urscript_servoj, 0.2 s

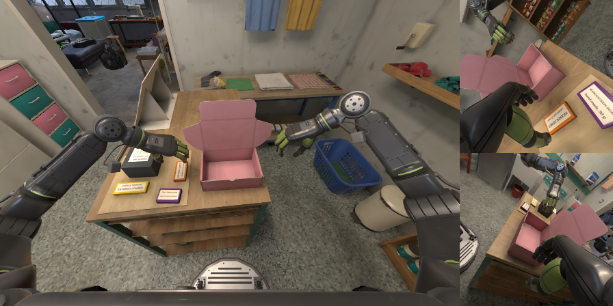R joints 52 49 -36 96 100 -87 -50, 462 -208 159, 1 9 -100, 7 99 9, 35, tips 15 21 124, 21 72 125, 4 72 125, -12 73 121, -27 75 109. L joints 42 54 -35 108 87 -73 -54, 467 215 115, 28 2 -96, -7 100 0, 71, tips 15 -4 124, 21 -90 125, 4 -90 125, -13 -91 121, -28 -92 108. Torso joints 446. Base. Head 0 48. Camera 102 0 563, 67 0 -75, 0 -100 0
servoj([0.9108, 0.8549, -0.6306, 1.6674, 1.7501, -1.5188, -0.8661]) # right
rq_move(161) # right
set_thumb([0.015, 0.021, 0.124]) # right
set_index([0.021, 0.072, 0.125]) # right
set_middle([0.004, 0.072, 0.125]) # right
set_ring([-0.012, 0.073, 0.121]) # right
set_little([-0.027, 0.075, 0.109]) # right
servoj([0.7359, 0.9444, -0.6164, 1.8797, 1.5144, -1.2804, -0.9421]) # left
rq_move(67) # left
set_thumb([0.015, -0.004, 0.124]) # left
set_index([0.021, -0.090, 0.125]) # left
set_middle([0.004, -0.090, 0.125]) # left
set_ring([-0.013, -0.091, 0.121]) # left
set_little([-0.028, -0.092, 0.108]) # left
set_torso([0.446])
set_base([0.000, 0.000, 0.0000])
set_head([0.0000, 0.8385])

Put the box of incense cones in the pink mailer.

rq_move(163) # right
set_ring([-0.012, 0.073, 0.122]) # right
servoj([0.6662, 0.9443, -0.6159, 1.9089, 1.4209, -1.1572, -1.0031]) # left
rq_move(66) # left
set_little([-0.028, -0.092, 0.109]) # left
set_base([0.000, 0.000, 0.0001])
